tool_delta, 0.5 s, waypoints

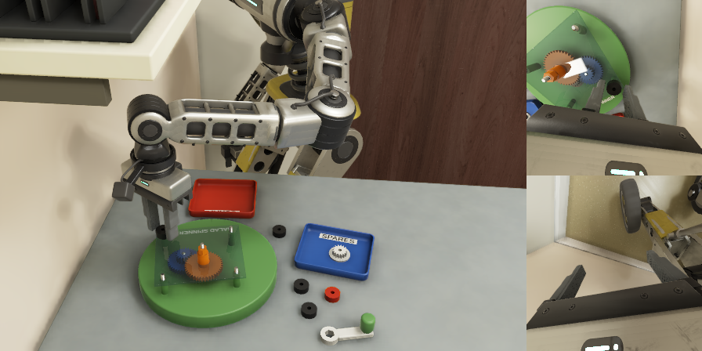R -88 1073 1535, 0 100 0, 45 0 -89, 110. L -168 613 713, 0 100 0, -81 0 59, 33. Base. Camera 1532, 0 58 82, 100 0 0

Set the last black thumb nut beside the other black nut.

R500500500 L500500500500500500467
